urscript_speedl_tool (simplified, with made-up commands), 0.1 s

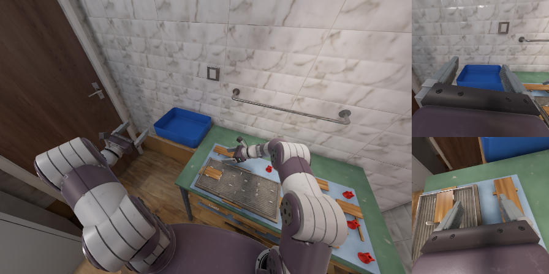R 126 665 519, -71 61 34, 43 0 90, 82. L -326 424 491, 34 -7 94, 92 21 -32, 94. Base. Camera 757, 0 70 71, 100 0 0

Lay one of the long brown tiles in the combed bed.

right: speedl(in_tool([-0.040, 0.204, -0.052, -0.02, 0.06, -0.02]), a=5)
right: rq_move(32)
left: speedl(in_tool([0.000, 0.000, 0.000, 0.00, 0.00, 0.00]), a=5)
left: rq_move(0)
set_base([0.000, 0.000, 0.00])
